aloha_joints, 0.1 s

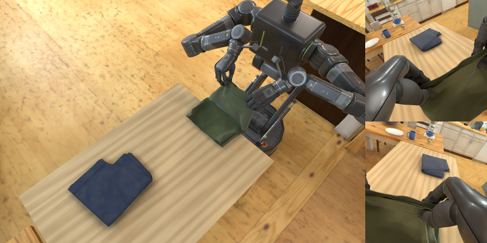R joints 77 19 -52 131 41 -115 93, 426 -8 1037, 18 35 -92, 98 -15 14, 0, tips 16 37 125, 22 52 126, 5 50 125, -12 47 122, -28 49 110. L joints 107 63 -83 133 72 -62 75, 430 124 1036, 7 -39 -92, -98 15 -14, 0, tips 15 -37 126, 21 -51 126, 2 -51 126, -13 -47 122, -28 -49 109. Torso joints 232. Base. Camera 1110 428 1965, -36 -39 -85, -73 69 -1
[1.875, 1.094, -1.447, 2.323, 1.263, -1.078, 1.317, 0.00, 0.015, -0.037, 0.126, 0.021, -0.051, 0.126, 0.002, -0.051, 0.126, -0.013, -0.047, 0.122, -0.028, -0.049, 0.109, 1.348, 0.330, -0.901, 2.289, 0.712, -2.006, 1.621, 0.00, 0.016, 0.037, 0.125, 0.022, 0.052, 0.126, 0.005, 0.050, 0.125, -0.012, 0.047, 0.122, -0.028, 0.049, 0.110, 0.232, 0.000, 0.000, 0.000]

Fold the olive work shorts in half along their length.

[1.882, 1.101, -1.443, 2.337, 1.266, -1.084, 1.322, 0.00, 0.022, -0.087, 0.097, 0.018, -0.024, 0.112, 0.006, -0.037, 0.118, -0.013, -0.048, 0.122, -0.028, -0.050, 0.109, 1.351, 0.325, -0.898, 2.300, 0.716, -2.020, 1.630, 0.00, 0.021, 0.082, 0.098, 0.018, 0.024, 0.111, 0.005, 0.037, 0.118, -0.012, 0.047, 0.122, -0.028, 0.049, 0.110, 0.232, 0.030, 0.001, 0.000]
